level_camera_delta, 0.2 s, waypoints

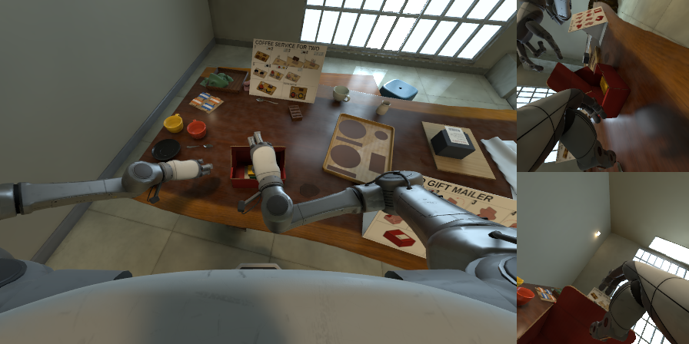R -10 477 382, -14 64 76, -11 -77 63, 59, tips 12 13 134, 26 89 135, 7 89 135, -11 43 71. L -243 625 414, -2 75 67, -100 4 -8, 59, tips 12 -13 134, 25 -88 136, 7 -89 135, -11 -43 71. Base. Head 0 57. Camera 755, 0 84 54, 100 0 0

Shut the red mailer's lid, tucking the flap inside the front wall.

R502501500499501499499t500500499i500500500r500500500 L500500500500500500501t500500500i500500499m500500500r500500499 B500500500 E501500
